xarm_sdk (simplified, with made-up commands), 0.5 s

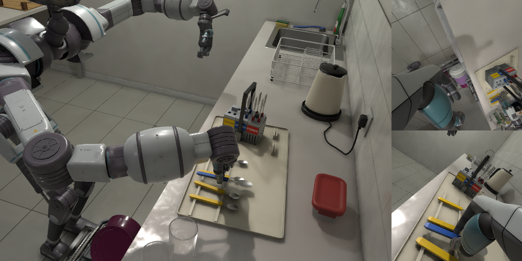R 856 -174 941, 0 4 -100, 8 100 4, 0, tips 21 43 153, 24 72 155, 9 54 81. L 588 412 1139, 16 -99 0, -1 0 100, 29, tips 22 -34 153, 30 -82 155, 6 -83 154. Base. Camera 1009 -1040 1699, -23 80 -56, 94 32 7
right.set_servo_cartesian([856.2, -174.2, 940.6, 177.8, 0.1, 175.6])
right.set_gripper_position(0)
right.move_thumb(21.5, 43.1, 153.1)
right.move_index(24.2, 71.9, 155.2)
right.move_middle(8.7, 54.4, 81.4)
left.set_servo_cartesian([588.3, 412.4, 1139.5, 89.8, -0.4, 9.2])
left.set_gripper_position(204)
left.move_thumb(21.5, -33.5, 152.9)
left.move_index(29.8, -82.5, 154.8)
left.move_middle(6.0, -82.5, 154.4)
base.move(0.0, 0.0, 0.0)

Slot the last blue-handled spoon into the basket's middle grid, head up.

right.set_servo_cartesian([833.8, -83.0, 1006.9, 177.4, 1.6, 166.8])
right.set_gripper_position(3)
right.move_thumb(22.5, 49.2, 151.1)
right.move_index(25.2, 66.1, 153.0)
right.move_middle(8.7, 54.8, 79.8)
left.set_servo_cartesian([588.0, 412.8, 1139.3, 89.8, -0.4, 9.2])
left.set_gripper_position(205)
left.move_thumb(21.7, -33.7, 153.0)
left.move_index(29.7, -82.0, 154.9)
left.move_middle(6.0, -82.1, 154.3)
base.move(-0.1, 0.0, 0.0)
